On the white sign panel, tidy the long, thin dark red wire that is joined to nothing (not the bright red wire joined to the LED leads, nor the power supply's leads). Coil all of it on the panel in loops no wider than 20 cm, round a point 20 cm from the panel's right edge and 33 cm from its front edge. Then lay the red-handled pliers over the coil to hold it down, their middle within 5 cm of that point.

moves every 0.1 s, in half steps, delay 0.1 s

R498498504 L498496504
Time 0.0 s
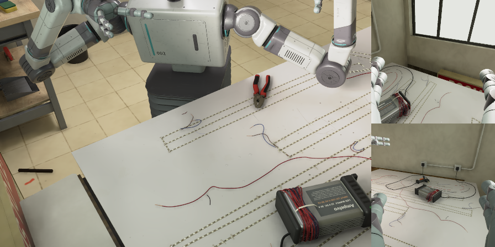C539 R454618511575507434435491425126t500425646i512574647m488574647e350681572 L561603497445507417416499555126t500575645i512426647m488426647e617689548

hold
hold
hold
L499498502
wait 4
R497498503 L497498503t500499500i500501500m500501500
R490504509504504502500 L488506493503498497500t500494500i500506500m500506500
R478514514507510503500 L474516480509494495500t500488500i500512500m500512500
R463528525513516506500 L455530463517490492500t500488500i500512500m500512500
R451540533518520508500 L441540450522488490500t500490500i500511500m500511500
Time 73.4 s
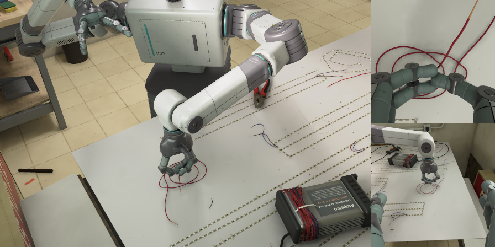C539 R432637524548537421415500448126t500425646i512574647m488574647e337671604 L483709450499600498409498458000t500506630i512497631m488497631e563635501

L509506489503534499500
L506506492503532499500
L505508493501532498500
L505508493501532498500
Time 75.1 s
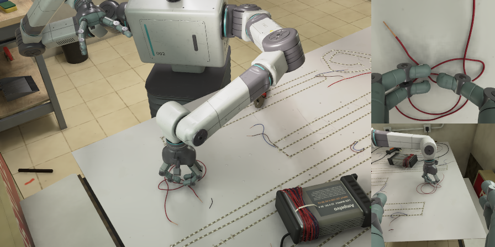C539 R432637524548537421415500448126t500425646i512574647m488574647e337671604 L485714447500600500400500510012t500516629i512486631m488486630e561640499

Li500498500
hold
hold
hold
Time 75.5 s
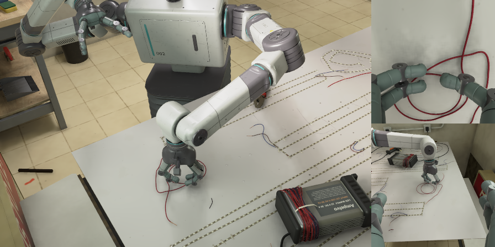C539 R432637524548537421415500448126t500425646i512574647m488574647e337671604 L485714447500600500400500510016t500517629i512484631m488484631e561640499

L501488503
L501474503
L502452501497498503500e500478504
L503432497491494505500
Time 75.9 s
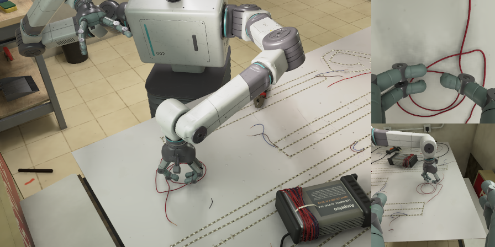C539 R431637524548537421415500448126t500425646i512574647m488574647e337671604 L485710447500600500400500509016t500517630i512484631m488484631e562638500

L505412493483490508500
L506404492474484515500
L508406486464478521500
L509424484461474524500
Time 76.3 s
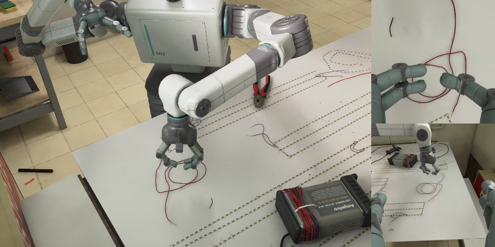C539 R431637524548537421415500448126t500425646i512574647m488574647e337671604 L485692444492598482400491500016t500517630i512484631m488484631e570629504

L506448485464478521500
L505470489476484516500
L502484495485490509500e513488510
L503492499494496504500
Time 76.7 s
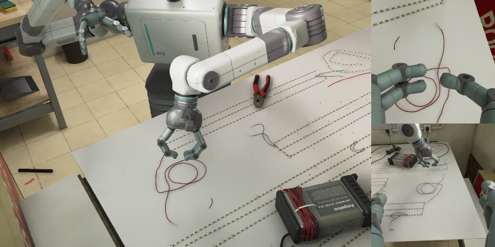C539 R432637524548537421415500448126t500425646i512574647m488574647e337671605 L486685441484591462403479490016t500517630i512484631m488484631e578626508

hold
hold
hold
L496506498503502497500
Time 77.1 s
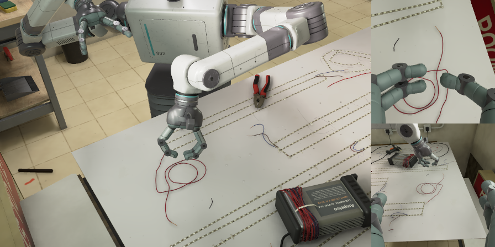C539 R432637524548537421415500448126t500425646i512574647m488574647e337671605 L486684441484591462403478490016t500517630i512484631m488484631e578625509

L489516495509506495500
L481532489515512491500
L475542487519516487500
L472552483522518484500
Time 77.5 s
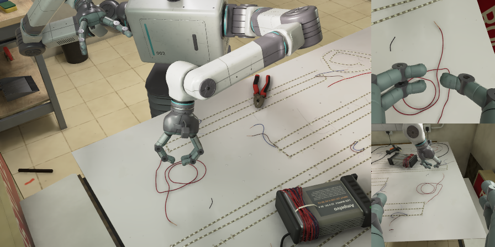C539 R432637524548537421414500448126t500425646i512574647m488574647e337671605 L482691439487595471401485495016t500517630i512484631m488484631e570628505

L470556484524520484500
L469564482524520484500
L469568482524520486500
L473564486521518487500
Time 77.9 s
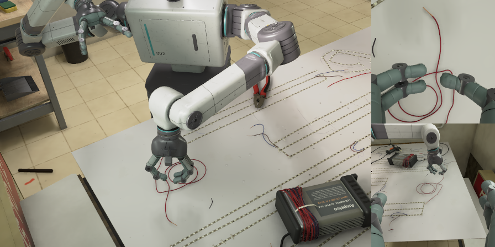C539 R432637524548537421414500448126t500425646i512574647m488574647e337671605 L477702436494599488400495506016t500517630i512484631m488484631e558635500

L478558490517514490500
L487546494511510494500
L496538498506504496500
L503530499
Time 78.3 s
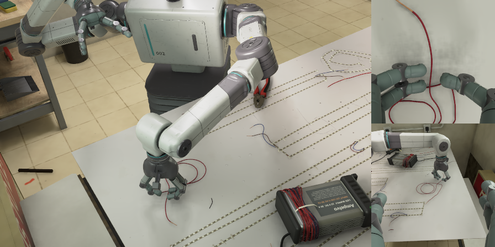C539 R431637524548537421414500448126t500425646i512574647m488574647e337671605 L473714434500600500401500515016t500517630i512484631m488484631e543644498

L504528502500500500500
L502514501
hold
Lt500494500i500505500m500505500
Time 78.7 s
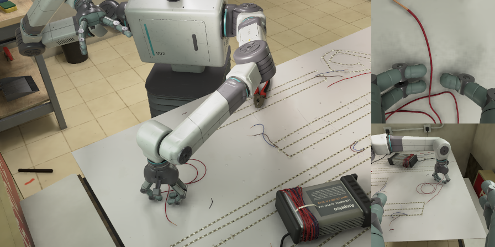C539 R432637524548537421415500448126t500425646i512574647m488574647e337671605 L473718433500600500401500515016t500517629i512484630m488484630e541647497

hold
hold
Lt500497501i500504501m500504501
Lt500498501i500504501m500504501
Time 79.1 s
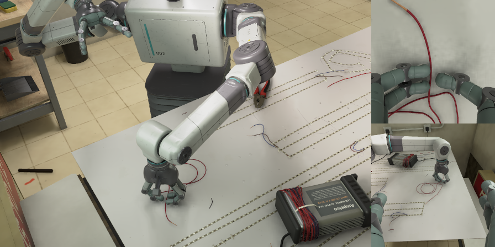C539 R431637524548537421415500448126t500425646i512574647m488574647e337671605 L472718433500600500401500515005t500511629i512489630m488489630e541647497

Lt500497501i500504501m500504501
Lt500497500i500505500m500505500
Lt500496500i500505500m500505500
Lt500496500i500505500m500505500
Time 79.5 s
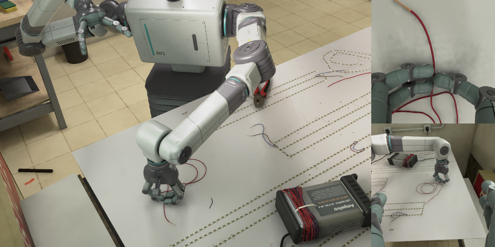C539 R431637524548537421415500448126t500425646i512574647m488574647e337671605 L472718433500600500401500515000t500508629i512494630m488494630e541647497

Lt500496500i500505500m500505500
Lt500496500m500505500
Lt500496500
Lt500499499i500502499m500501499
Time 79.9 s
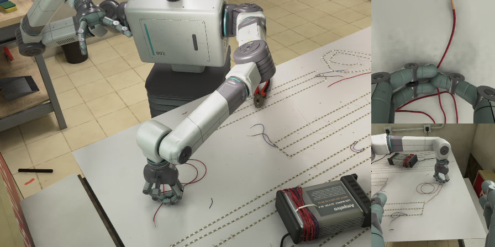C539 R431637524548537421415500448126t500425646i512574647m488574647e337671605 L472718433500600500401500515000t500506630i512497631m488497631e541647497

Lt500496497i500504498m500503498
hold
hold
L503484503
L503468503
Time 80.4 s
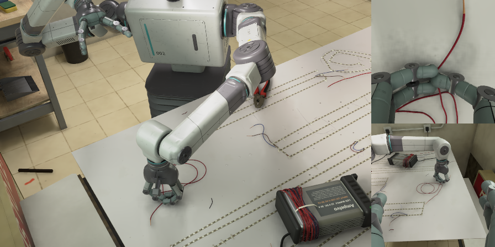C539 R431637524548537421415500448126t500425646i512574647m488574647e337671605 L472718433500600500401500515000t500506630i512497631m488497631e541647497

L504460502497500501500
L504464502
L504472502497496503500
L502478501497490503500
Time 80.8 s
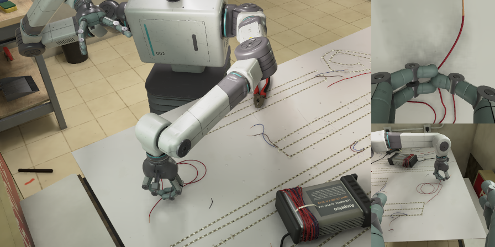C539 R431637524548537421415500448126t500425646i512574647m488574647e337671605 L472711433500600499401500515000t500506630i512497631m488498631e543643498

L503480497494482504500
L503482497494476504500
L504482495496470505500
L504482495496464505500
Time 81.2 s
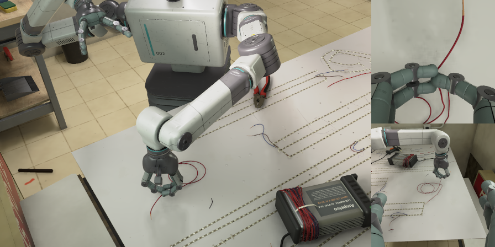C539 R431637524548537421415500448126t500425646i512574647m488574647e337671605 L473708432498600495400498501000t500506630i512497631m488498631e545641498

L505484493496460505500e497492501
L504486495496460505500e496492500
L504486495498460505500e496496500
L505488493498460505500e496498500
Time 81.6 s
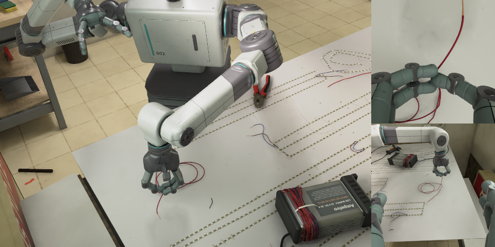C539 R431637524548537421415500448126t500425646i512574647m488574647e337671605 L473705431496600491404494474000t500506630i512497631m488498631e546639498

L505488493498460505500e494500499
L505490493499460506500e492502499
L504490495499462506500e494500499
L505492493499460506500
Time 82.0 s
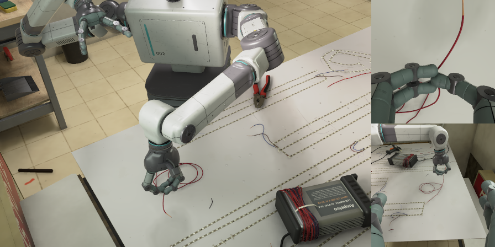C539 R431637524548537421415500448126t500425646i512574647m488574647e337671604 L474703429495599489415490448000t500506630i512497631m488498631e547638499

L505494493499460506500
L507492494500460504500
L506494496500460504500
L507494494500460504500
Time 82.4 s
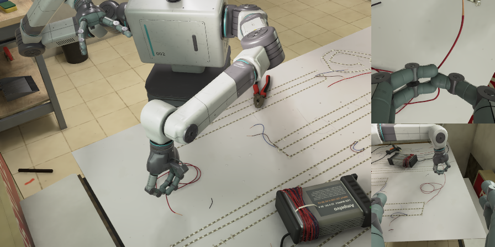C539 R431637524548537421415500448126t500425646i512574647m488574647e337671604 L474702427495599488434487426000t500506630i512497631m488498631e547637499

L507496494501462507500
L507496494501460507500
L507498494502460505500
L507496494502460505500
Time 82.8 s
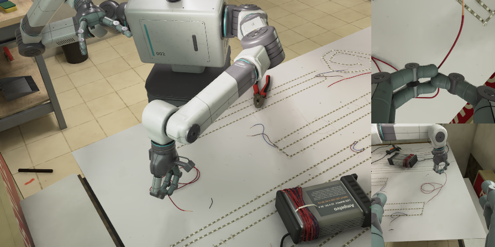C539 R431637524548537421415500448126t500425646i512574647m488574647e337671604 L475702426494599487458486410000t500506630i512497631m488498631e547637499

L509498495502460505500
L511498496502460505500
L510498498502460505500
L510496498502460505500
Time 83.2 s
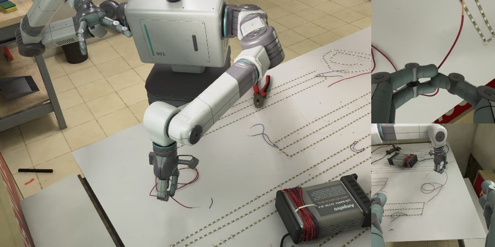C539 R431637524548537421415500448126t500425646i512574647m488574647e337671604 L476702424494599487486486402000t500506630i512497631m488498631e547637499

L509496500502460505500
L509498500502460505500
L509498500502460505500
L511498500502460505500
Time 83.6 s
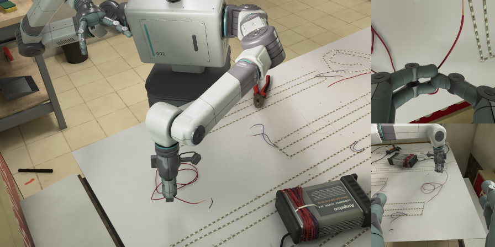C539 R431637524548537421415500448126t500425646i512574647m488574647e337671604 L477702424495599487511488401000t500506630i512497631m488498631e547637499

L511496500502460505500
L510498502502460505500
L510498502502460505500e494500499
L512498503502462505500e496496500
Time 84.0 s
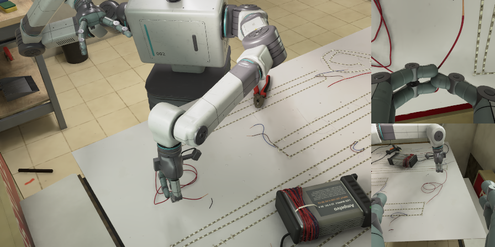C539 R431637524548537421415500448126t500425646i512574647m488574647e337671604 L479702423495599487542490410000t500506630i512497631m488498631e548636499

L512496503502462505500
L511498505502460505500
L511498505502460505500
L510498507503462503500
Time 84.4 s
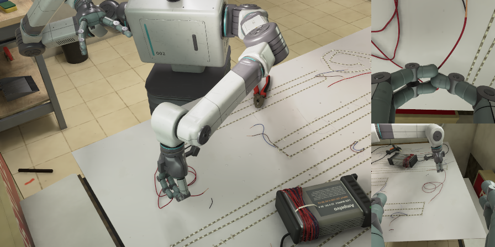C539 R432637524548537421415500448126t500425646i512574647m488574647e337671605 L481702424495599487566494425000t500506630i512498631m488498631e550635499

L510498507503462503500
L510498507502462505500
L510498507502462505500
L510498507505464504500
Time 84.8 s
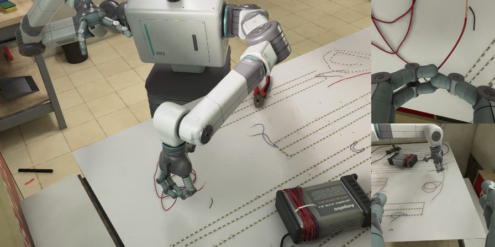C539 R431637524548537421415500448126t500425646i512574647m488574647e337671605 L482703424495599487582496443000t500506630i512498631m488498631e551634500

L509500509505464504500
L511502509503464503500
L511504509503466503500
L509504509503466503500
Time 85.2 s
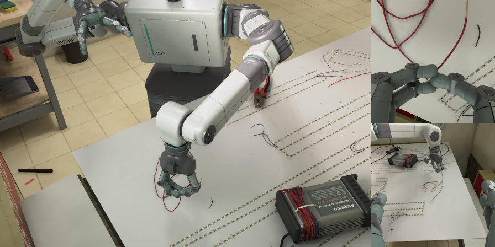C539 R431637524548537421415500448126t500425646i512574647m488574647e337671605 L484703426496599489595500468000t500506630i512498631m488498631e553634500

L509506510505464502500
L507506510505466502500
L508506508506466501500
L509508509506466501500
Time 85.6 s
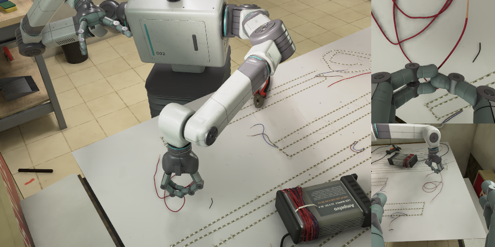C539 R432637524548537421415500448126t500425646i512574647m488574647e337671605 L486705427496600491599503490000t500506630i512498631m488498631e553634500

L509510510506464501500
L507512510506466501500
L506512507506466501500
L506512507504466500500
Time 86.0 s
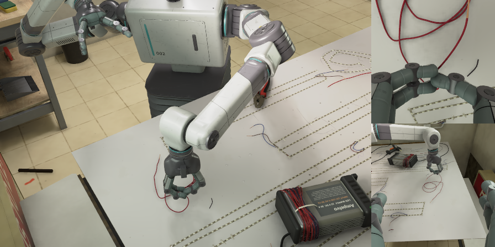C539 R432637524548537421415500448126t500425646i512574647m488574647e337671605 L487707429498600495599503514000t500506630i512498631m488498631e553635500

L506510507504468500500
L506510507504468500500
L506512507504468500500e483508495
L504514506503468499500
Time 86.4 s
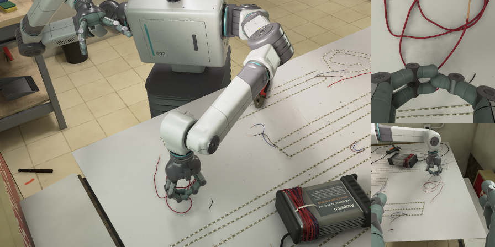C539 R432637524548537421415500448126t500425646i512574647m488574647e337671605 L488711430499600498592501540000t500506630i512498631m488498631e552636499

L503514503503468499500
L503512503503472499500
L504508502500482500500
hold
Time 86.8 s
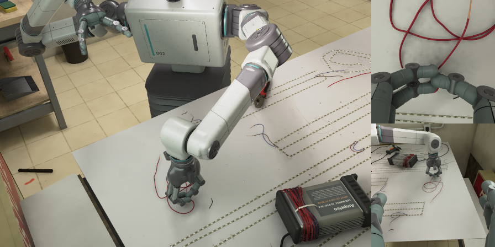C539 R431637524548537421415500448126t500425646i512574647m488574647e337671605 L488714430500600500581500558000t500506630i512498631m488498631e551637499

hold
hold
Lt500498498i500502498m500501498
Lt500503499i500495499m500495499
Lt500509500i500489500m500489500
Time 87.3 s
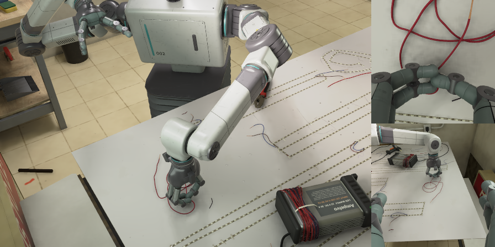C539 R432637524548537421415500448126t500425646i512574647m488574647e337671605 L488714430500600500581500559000t500506629i512498631m488498630e551637499

Lt500511501i500487501m500487501
Lt500509501i500490501
hold
hold
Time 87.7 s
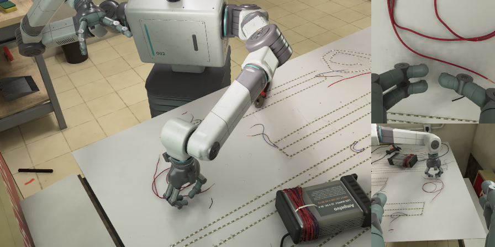C539 R432637524548537421415500448126t500425646i512574647m488574647e337671605 L488714430500600500581500559015t500517630i512485631m488485631e551637499

hold
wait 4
L501496503
Le501528494
Le506544492
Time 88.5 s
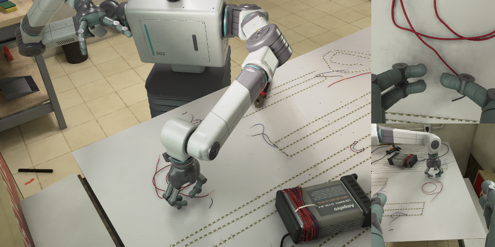C539 R431637524548537421415500448126t500425646i512574647m488574647e337671604 L488714430500600500581500559016t500517630i512484631m488484631e551638499

Le506550492
Le502544495
Le501544494
Le498544495
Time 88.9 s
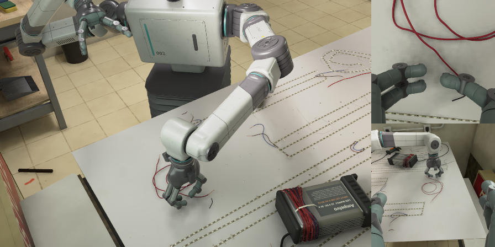C539 R432637524548537421415500448126t500425646i512574647m488574647e337671605 L488714430500600500581500559016t500517630i512484631m488484631e553644498

Le495544496
Le495542498
Le493544497
Le490542498
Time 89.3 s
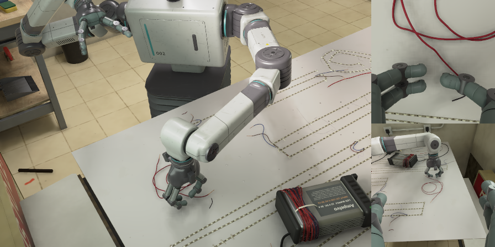C539 R432637524548537421415500448126t500425646i512574647m488574647e337671605 L488714430500600500581500559016t500517630i512484631m488484631e555652497

Le489544500
L501492503e487536501
L503478503
L499458506
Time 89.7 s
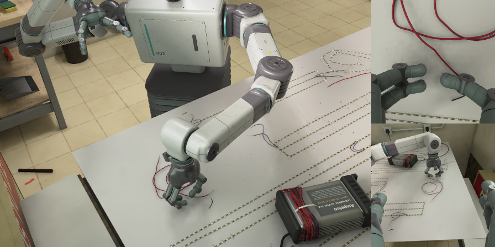C539 R432637524548537421415500448126t500425646i512574647m488574647e337671605 L488713430500600500581500559016t500517630i512484631m488484631e555661497

L495436517495502502500
L488426527489504504500
L486434536486504507500
L483452538489504506500e521504503
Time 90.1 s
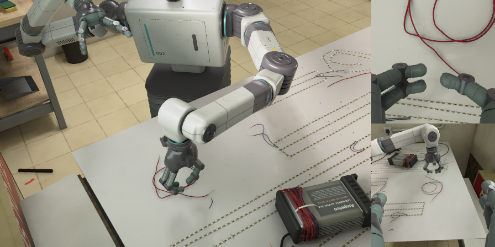C539 R432637524548537421415500448126t500425646i512574647m488574647e337671605 L486701434498600495582505558016t500517630i512484631m488484631e557657498

L481464538489506506500e504546502
L480464541486506507500e488588503
L478460549483506510500e475610511
L473454560478506510500e469610517
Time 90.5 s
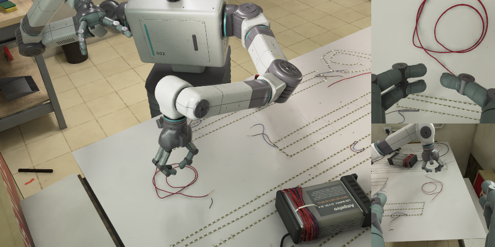C539 R431637524548537421415500448126t500425646i512574647m488574647e337671605 L481693443492598484584516553016t500517630i512484631m488484631e559671499

L469454570475508513500e464598521
L466464572474508515500e465590526
L471472566476508514500e472572525
L479482548483506510500e479546517
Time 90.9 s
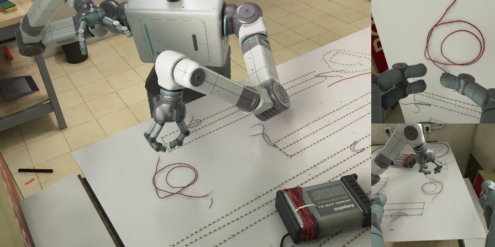C539 R432637524548537421415500448126t500425646i512574647m488574647e337671605 L475686455482593469584531545016t500517630i512484631m488484631e555686503

L489488530490504507500e489524510
L496494514497502503500e494510504
hold
hold
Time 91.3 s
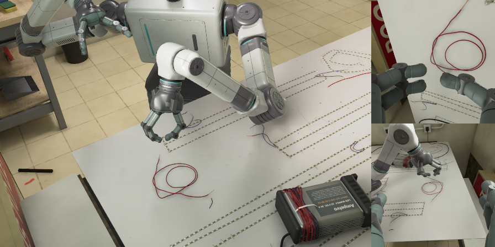C539 R431637524548537421415500448126t500425646i512574647m488574647e337671604 L472684460478591464584537541016t500517630i512484631m488484631e552693505

hold
L499496502
L494496504498504499500
L484494511498510499500e498488495
L472492518496516498500e498478490
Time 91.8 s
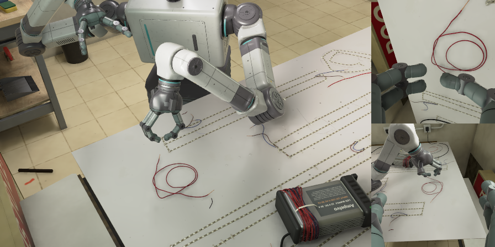C539 R431637524548537421415500448126t500425646i512574647m488574647e337671604 L471684460477591464585536538016t500517630i512484631m488484631e552692505

L460488526495522496500e495470487
L452490534494528493500e491464485
L445492541494532493500e492456483
L442498547497536492500e493450482
